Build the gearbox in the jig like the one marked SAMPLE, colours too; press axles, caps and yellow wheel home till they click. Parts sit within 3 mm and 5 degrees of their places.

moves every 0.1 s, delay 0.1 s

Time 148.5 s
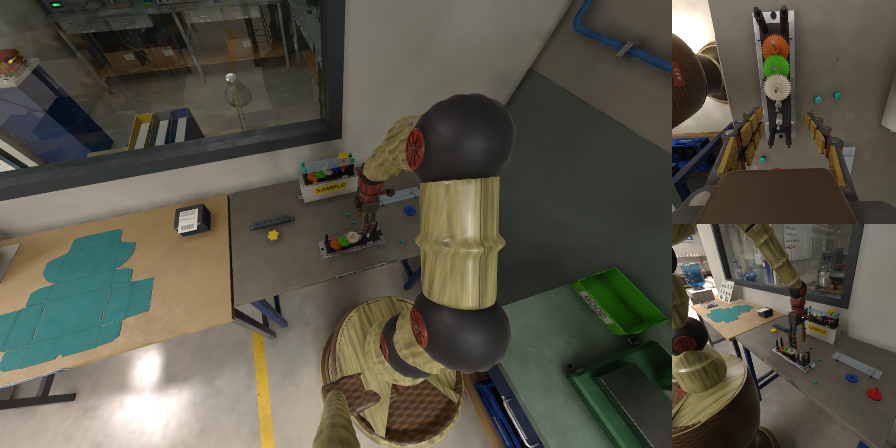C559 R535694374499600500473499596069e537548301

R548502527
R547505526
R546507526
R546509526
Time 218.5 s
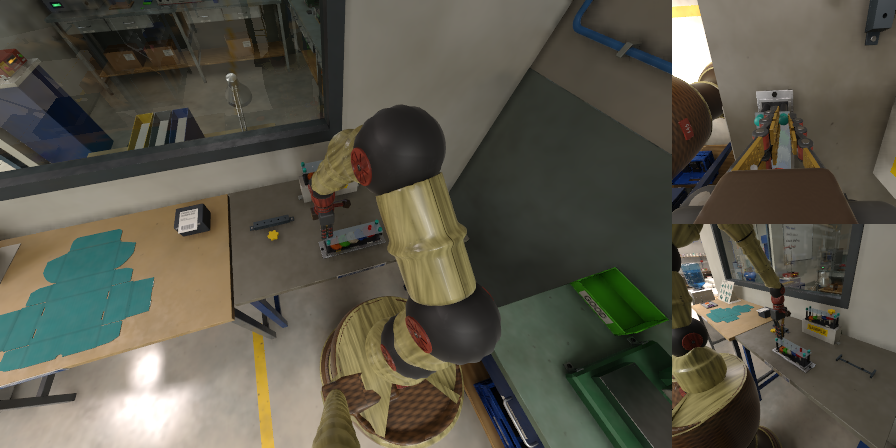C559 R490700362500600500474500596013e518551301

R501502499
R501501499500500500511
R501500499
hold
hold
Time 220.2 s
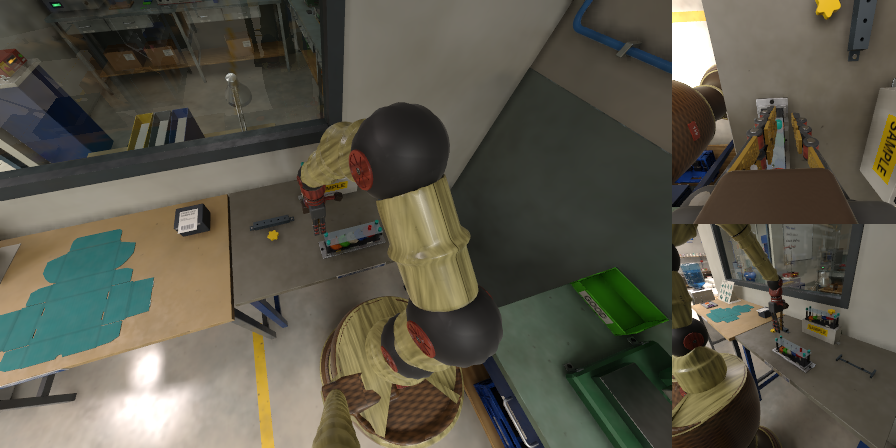C559 R475692364501600500472500596031e515549298

R451507508500497501500
R452510507500497501500
R453512507500497501500
R453514507500497501500
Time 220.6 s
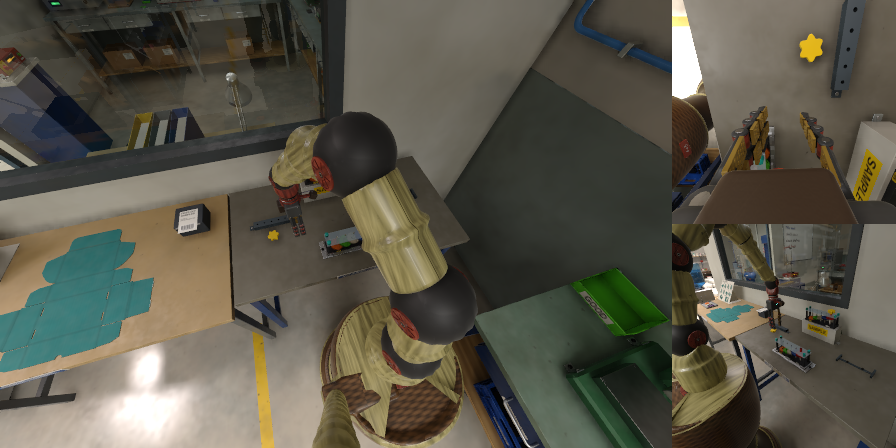C559 R454697367501600499467501595062e503556304

R454517507501497502500
R456519507501498502500
R460520507501498501500
R468519505
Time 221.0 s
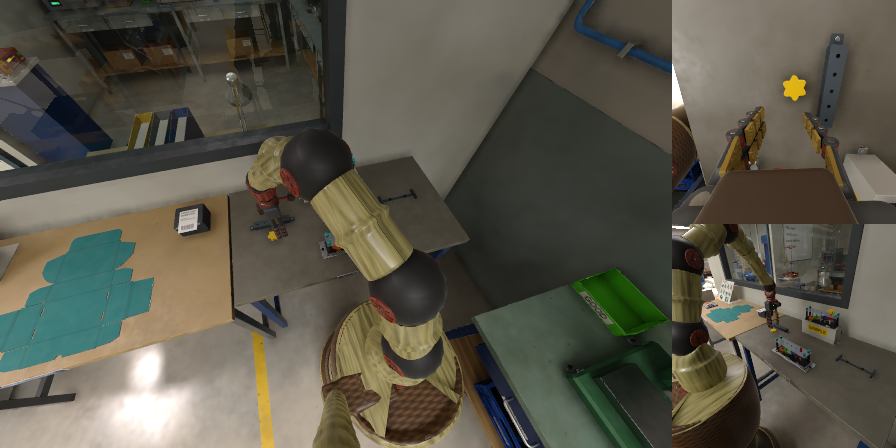C559 R435706370501600500464501593062e491567310

R478518503500499502500
R489513502500499502500
R497509501
hold
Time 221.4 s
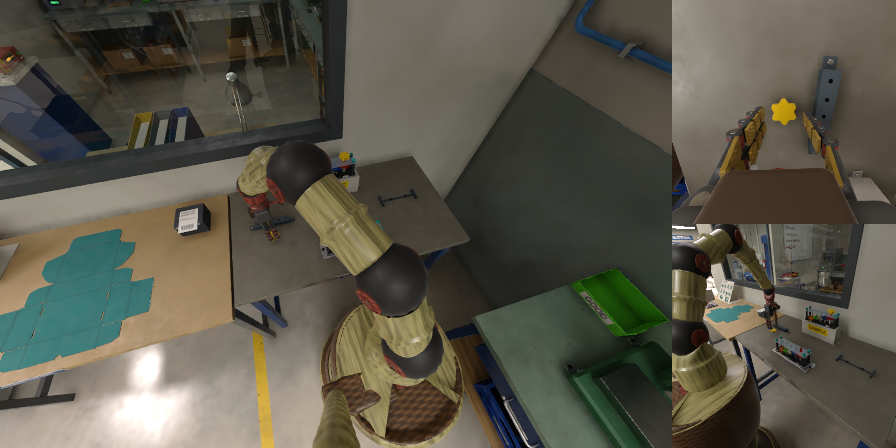C559 R431712371500600500463500593062e486573313

R502500499
hold
hold
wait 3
R502498500
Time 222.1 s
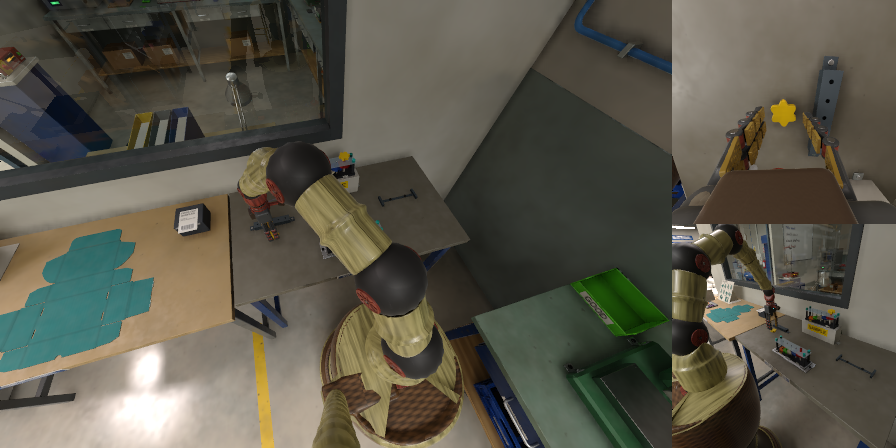C559 R431713371500600500463500593062e486573313

hold
hold
hold
R501504499
R501511498
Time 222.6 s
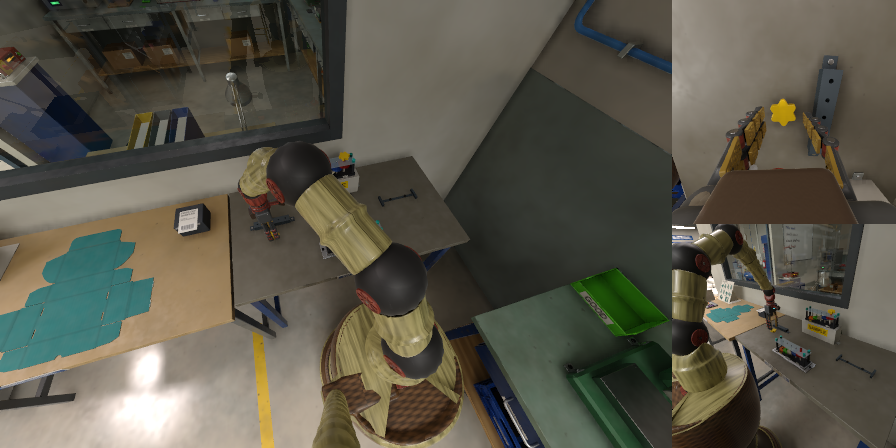C559 R431713371500600500463500593062e485573314

R502515498
R501515499
R501510500
R501505499
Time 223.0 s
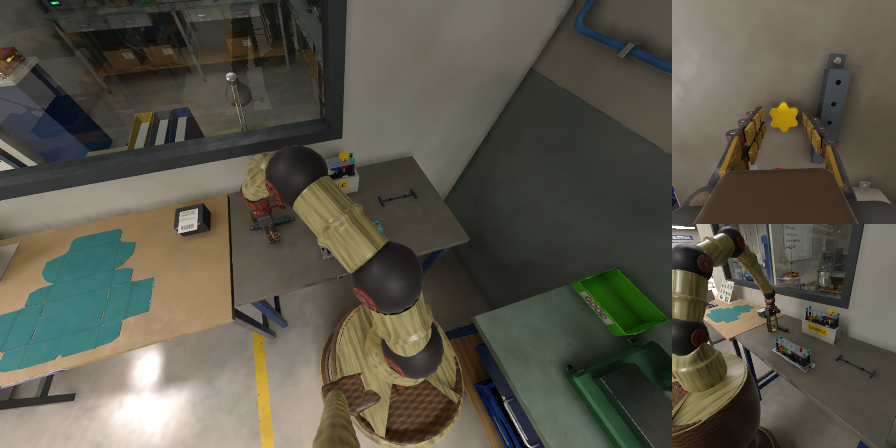C559 R431720371500600500463500593062e484577316

R502501499
hold
hold
R501498500500500500460
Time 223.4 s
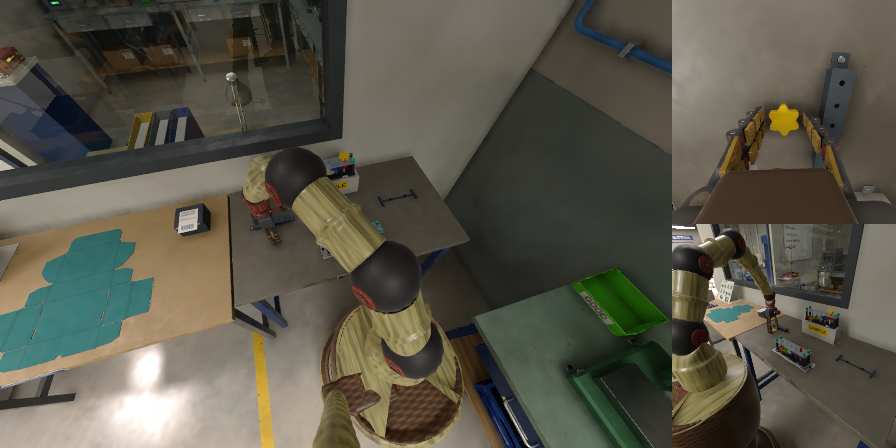C559 R431721371500600500463500593062e483577316

R501499500500500500460
R501498499500500500460
R501498499
R501498499501500500460
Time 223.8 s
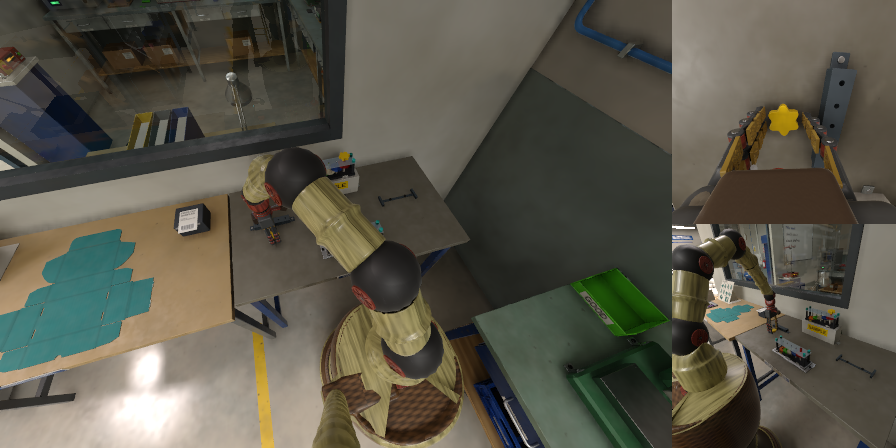C559 R431721371500600500463500593052e483577316

R501498499500500500460
R501498499500500500460
R501498500500500500490
R501498499500500500490
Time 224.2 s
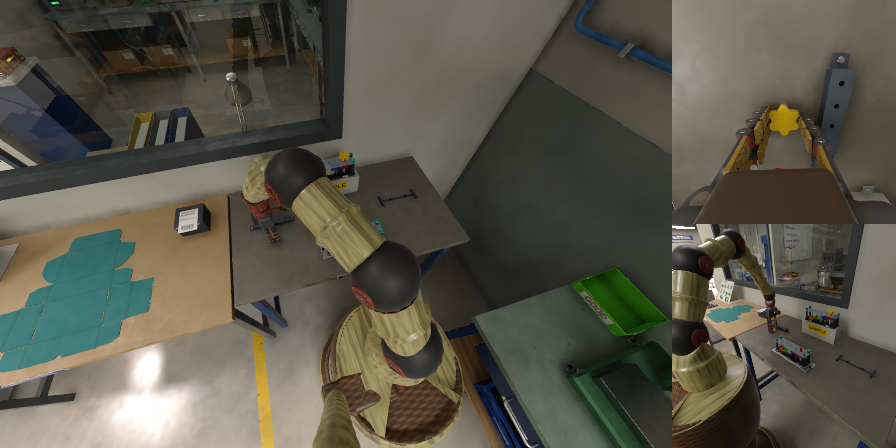C559 R431721371500600500463500593044e483578316

R501498499500500501490
hold
R502498500
hold
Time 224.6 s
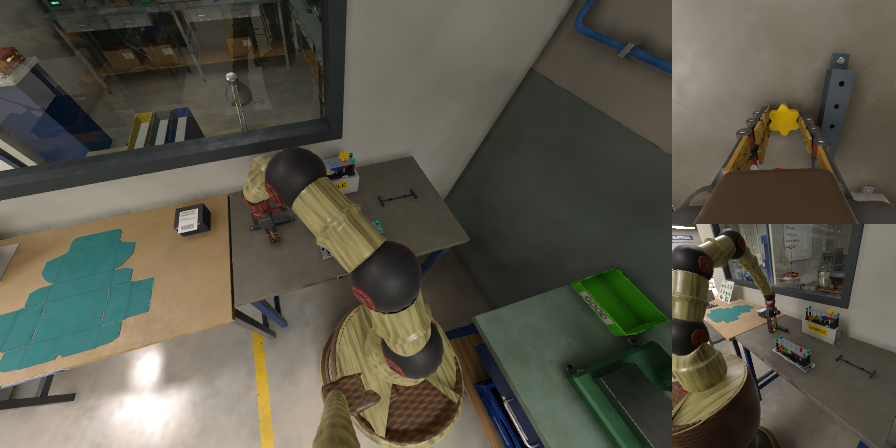C559 R431721371500600500463500593044e483577316

hold
R501498499
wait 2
R505489499
R511479499
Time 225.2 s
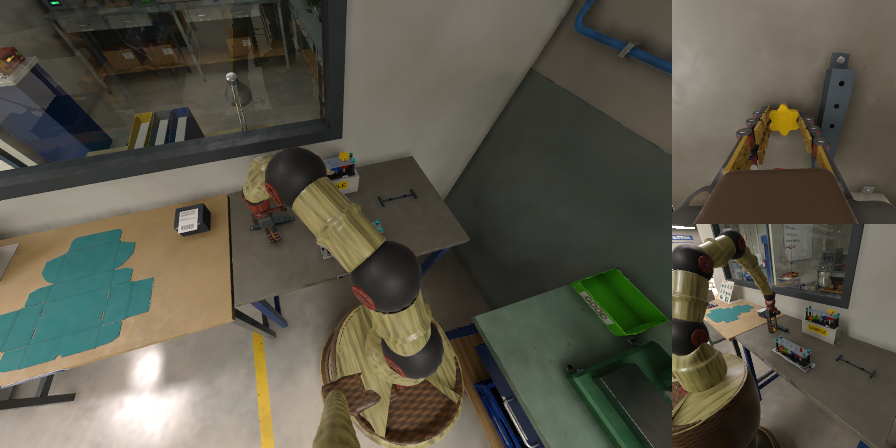C559 R432719371500600500463500593044e484576315

R524472499500501500500
R537471498
R545471499500501500500
R549473499500502499500
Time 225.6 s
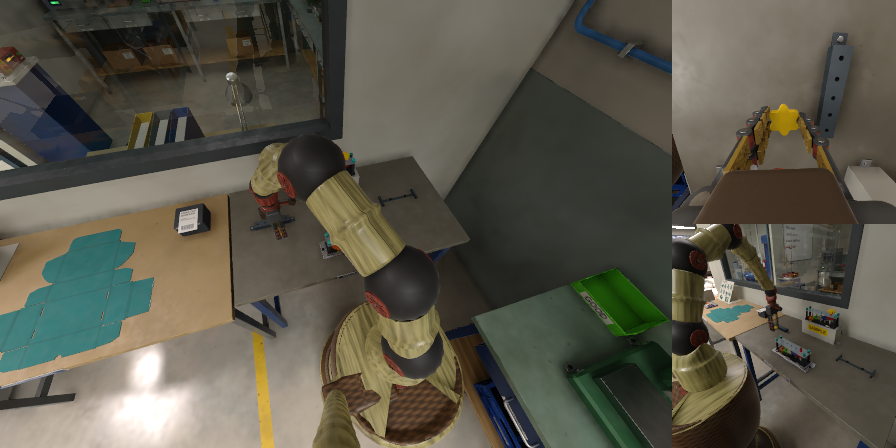C559 R448707371499600501465499594044e495565311

R550477498
R550478498499501499500
R551479499499502499500
R552480499
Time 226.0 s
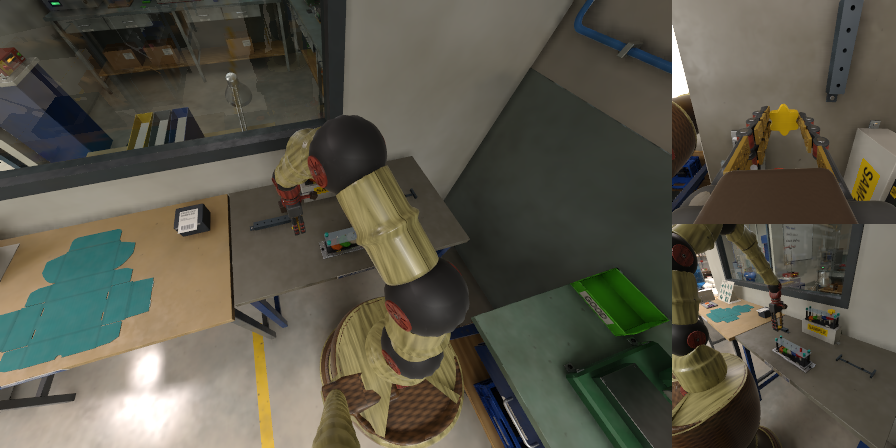C559 R469698370499600500467499595044e508556306

R553482498500501499500
R554483498500502499500
R554484498
R554485498499502499500
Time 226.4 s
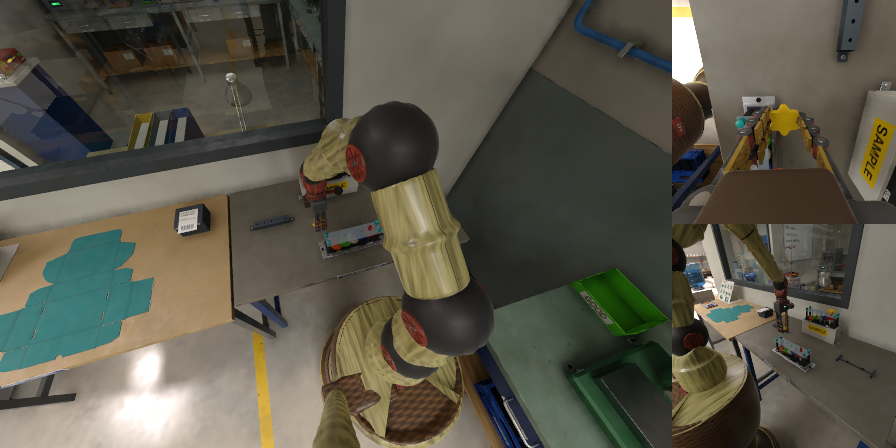C559 R488692370499600501469499595044e520549300

R554486498
R554487499500502498500
R555489499
R555492499500501499500
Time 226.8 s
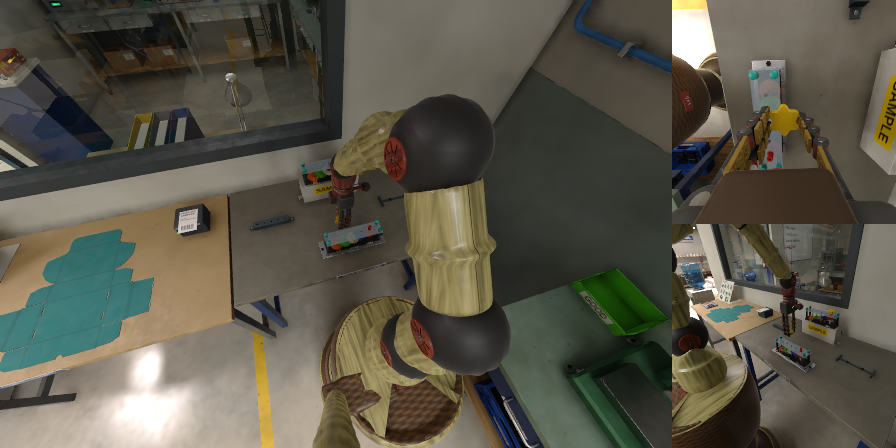C559 R514686369499600500472499596044e530545295

R554497499500501499500
R551502499500502499500
R541509499
R529514499
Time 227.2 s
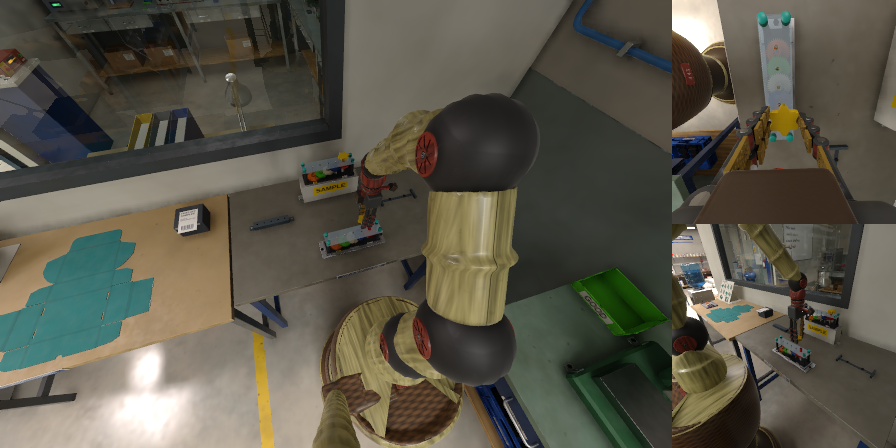C559 R533689369499600500474499597044e537544294

R515514499
R505510499
R501505499
hold
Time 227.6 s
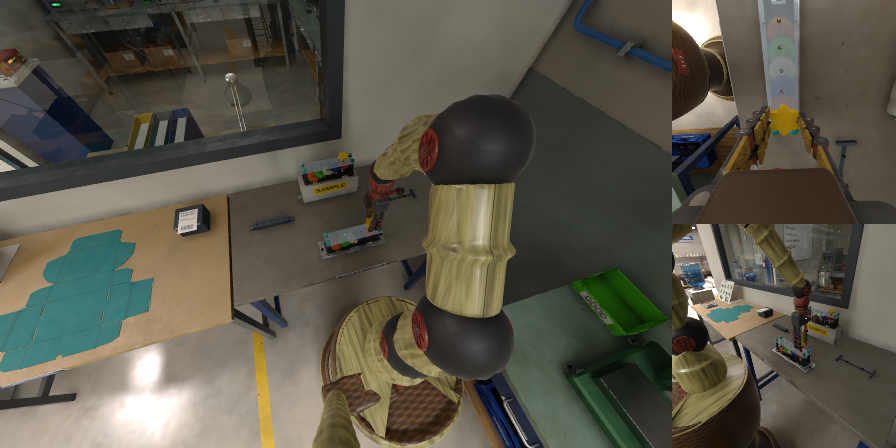C559 R536693369500600500474500596044e538546297

hold
hold
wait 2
R499499499
hold
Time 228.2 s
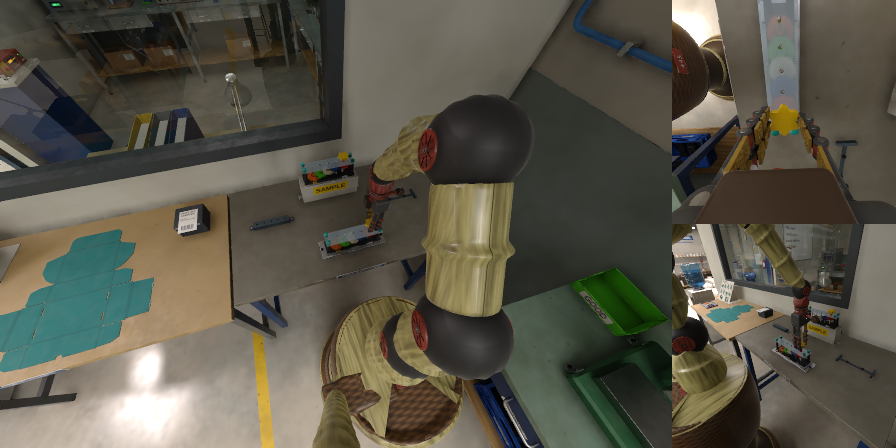C559 R535693369500600500474499596044e538546297

hold
hold
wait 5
R501499498502500500500
R501501495507500500500
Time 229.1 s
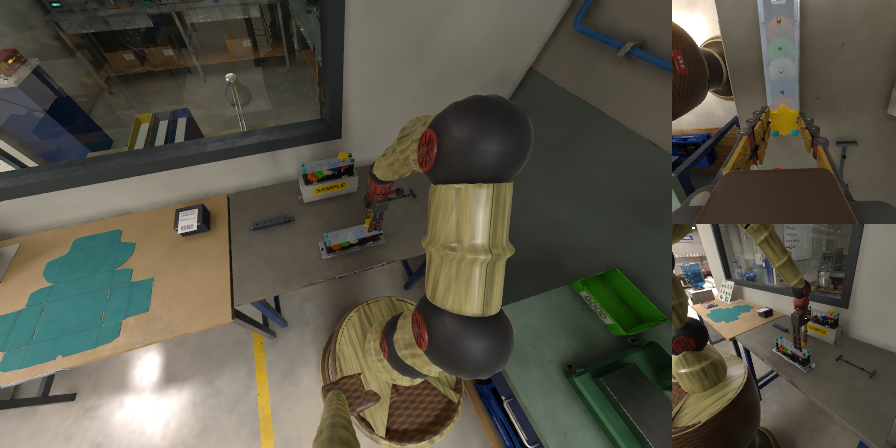C559 R535693369500600502474499596044e538546296

R500502493510500501500
R500502494509500501500
R500502497506500500500
R500501501
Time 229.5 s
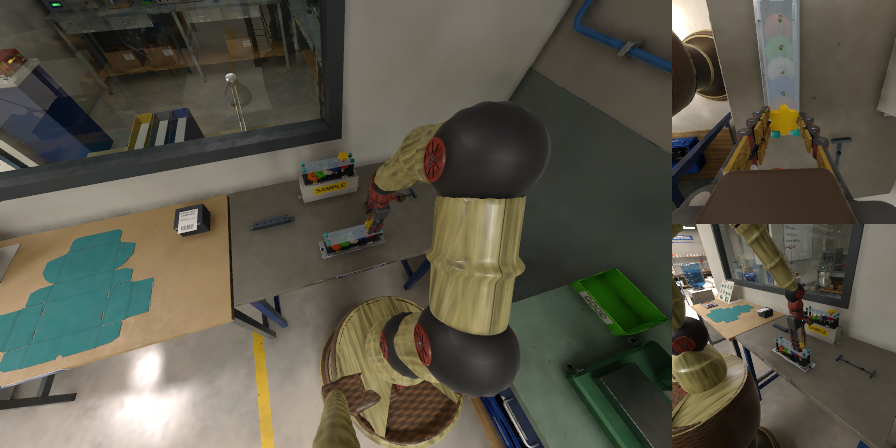C559 R535695367499599513474487596044e538545291

R500501502
R501501501
R501501501
R500500502
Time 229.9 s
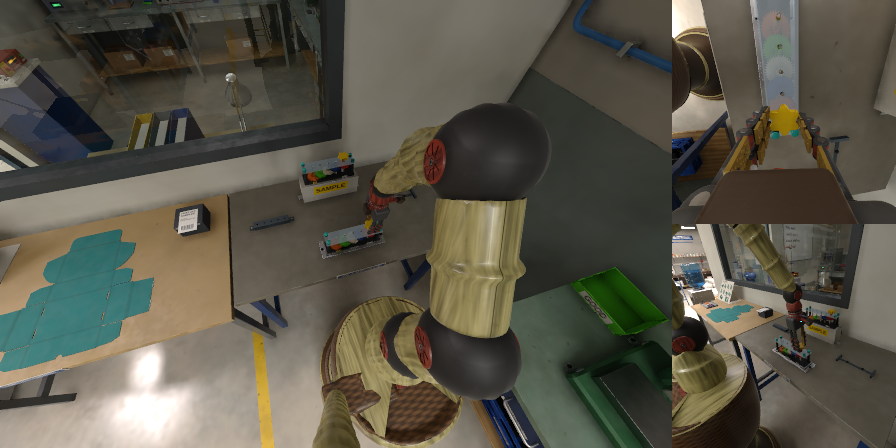C559 R535695368500599514474486595044e538545292

R500499501498500500500
R500499501495500500500
R501499501492500500500
R501499501491500500500
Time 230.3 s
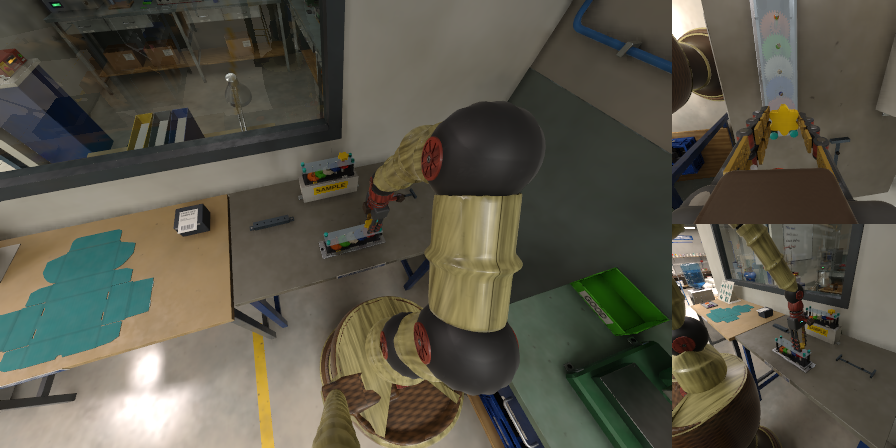C559 R535695369500600509474491596044e538546296

R501499500492500500500
hold
hold
R500498498
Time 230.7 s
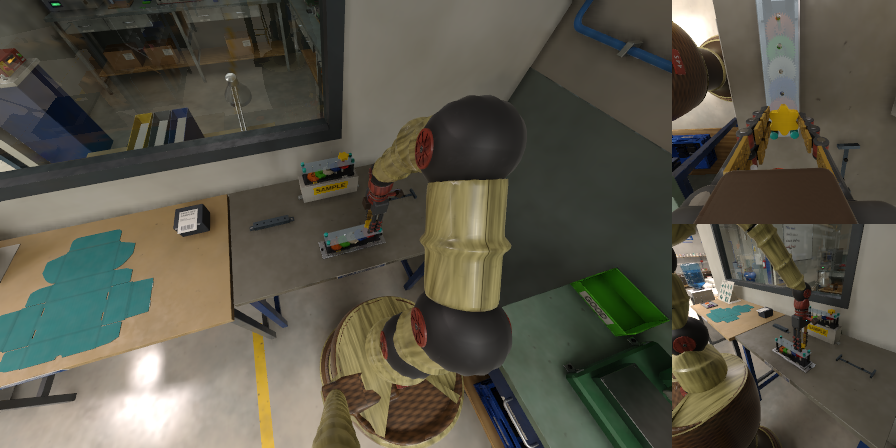C559 R535696368500600500474500596044e538547298

hold
hold
R500501500
R500503499
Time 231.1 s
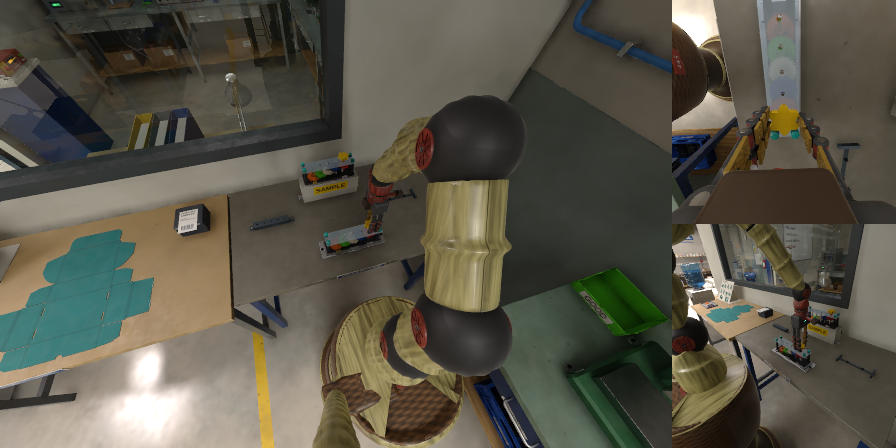C559 R535696369500600500474500596044e538547299

R501505498
R501505499
R501506498
R500507498
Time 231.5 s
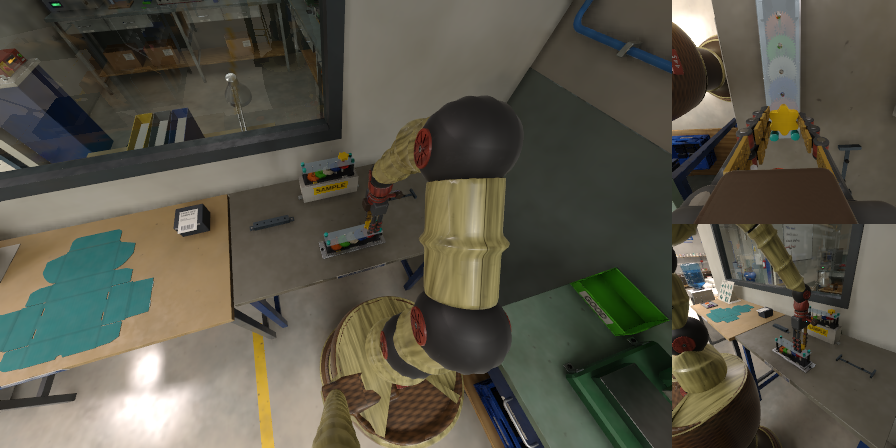C559 R535697369500600500474500596044e538548301

R500508498
hold
hold
R501504498
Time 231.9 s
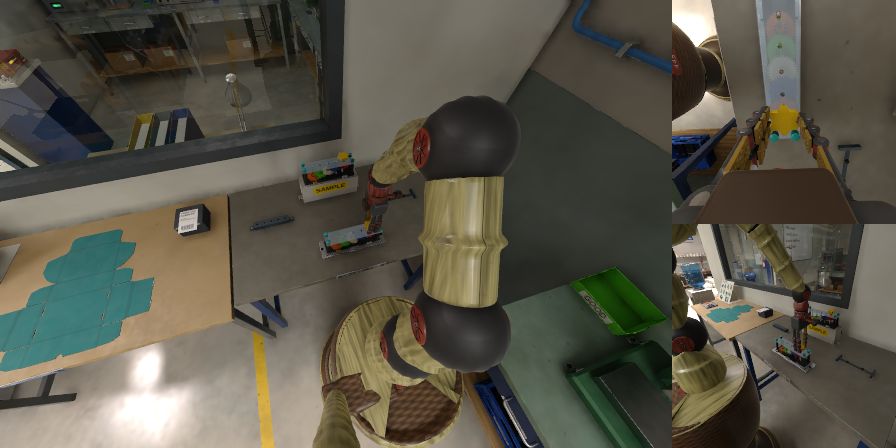C559 R535697370500600500474500596044e538548302

R501501498500500500514
hold
R500501498
hold
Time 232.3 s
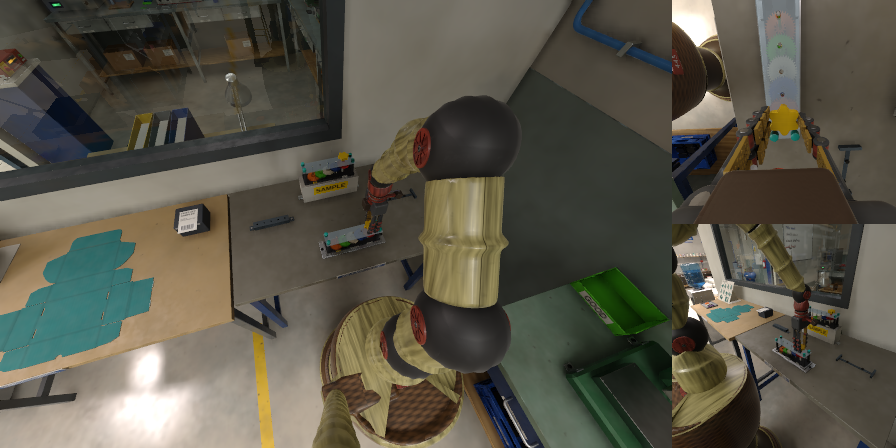C559 R535697369500600500474500596045e538548301

hold
hold
R501496498500500500522
R501488499
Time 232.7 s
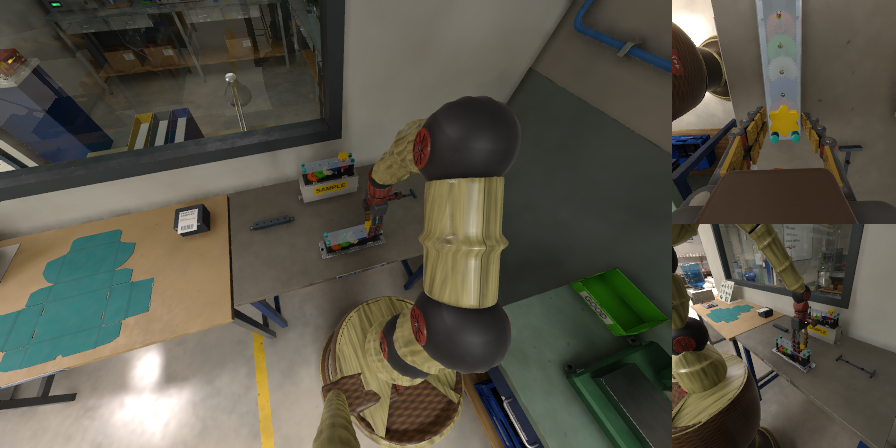C559 R535698368500600500474500596061e538548300

R500478499
R500465497
R501456494
R501452488
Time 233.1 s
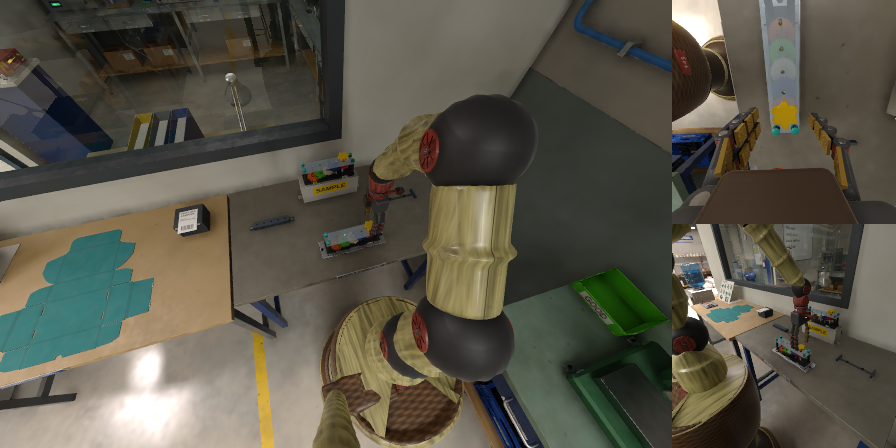C559 R535687368500600500474500596080e538543290

R501454484
R501462482
R502472483
R501482487
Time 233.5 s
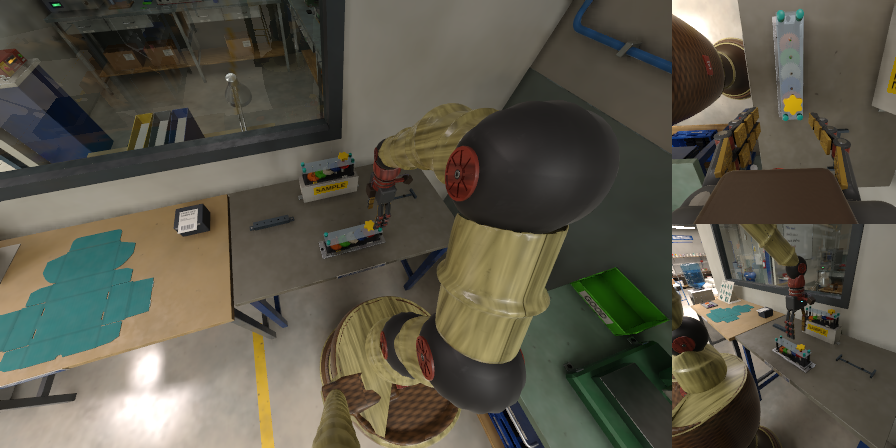C559 R535669362500600501474499596080e539537276

R501489491
R501494495
hold
hold
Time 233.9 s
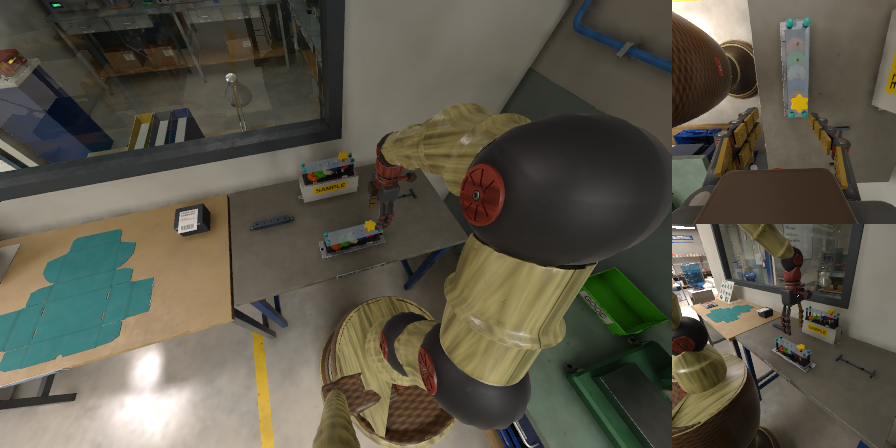C559 R535665359500600500474500596080e539536272

hold
hold
hold
hold
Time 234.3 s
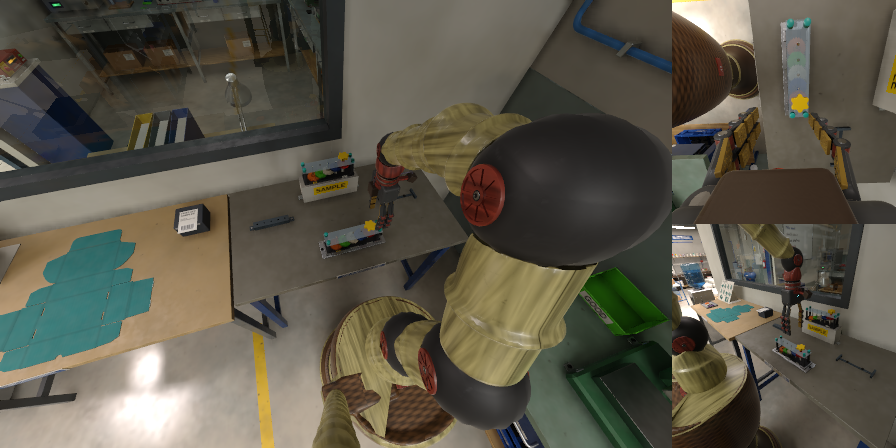C559 R536665359500600500474500596080e539536272

hold
hold
hold
hold
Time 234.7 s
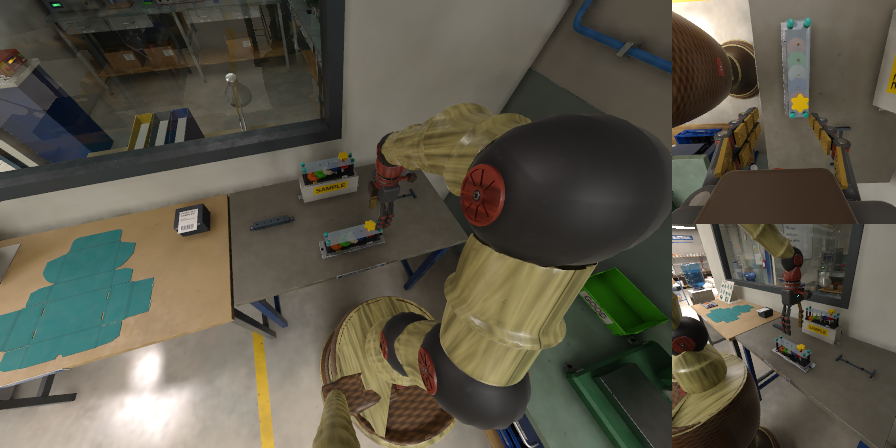C559 R536665359500600500474500596080e539536272

done
